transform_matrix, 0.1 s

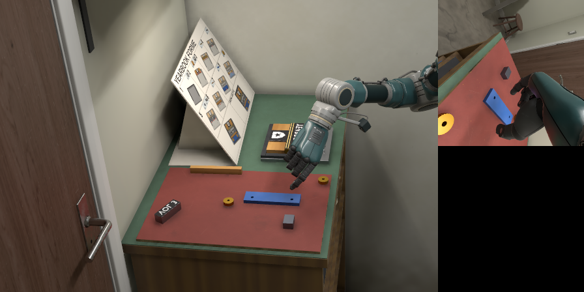R 461 -144 73, 52 -8 -85, 14 99 -1, 42, tips 15 7 125, 15 86 126, 7 43 74, -10 40 66, -22 39 59. Base. Camera 475 1349 1096, 9 -85 -52, -99 -6 -9
matrix: -0.842 0.144 0.521 0.461 0.116 0.990 -0.085 -0.144 -0.527 -0.011 -0.850 0.073; gripper: 0.042; thumb: 0.015 0.007 0.125; index: 0.015 0.086 0.126; middle: 0.007 0.043 0.074; ring: -0.010 0.040 0.066; little: -0.022 0.039 0.059
base: 0.000 0.000 0.000

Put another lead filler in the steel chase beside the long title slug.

matrix: -0.864 0.143 0.482 0.470 0.120 0.990 -0.080 -0.084 -0.489 -0.011 -0.872 0.073; thumb: 0.016 0.007 0.124; little: -0.021 0.039 0.059
